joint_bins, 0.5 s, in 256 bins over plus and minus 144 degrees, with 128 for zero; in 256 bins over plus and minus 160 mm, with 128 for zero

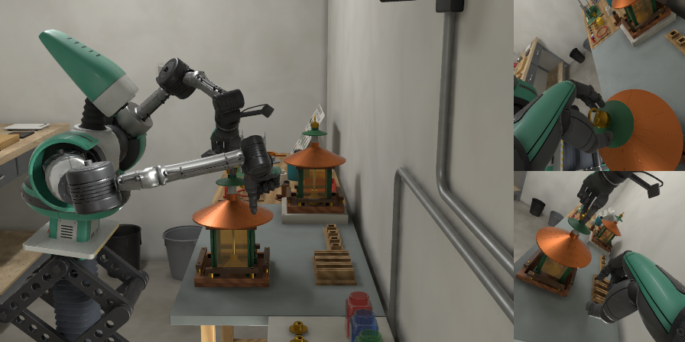R joints 113 66 -95 80 148 -81 -69, 507 -263 283, -2 34 -94, 11 94 34, 24, tips 15 20 124, 15 74 125, 6 43 74, -10 40 66, -21 39 59. L joints 143 -6 -118 73 131 -115 159, 432 -14 304, -2 -1 -100, 14 -99 1, 42, tips 15 -18 124, 24 -75 125, 6 -75 125, -10 -40 66, -21 -39 60. Torso joints 225. Base. Camera 573 -1692 700, -4 97 -23, 100 4 -1

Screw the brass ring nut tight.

128 128 128 128 128 128 128 65 128 128 128 128 128 128 128 128 128 128 128 128 128 128 128 130 123 119 122 141 128 134 112 128 128 128 128 128 128 128 128 128 128 128 128 128 128 128 129 128 128 128
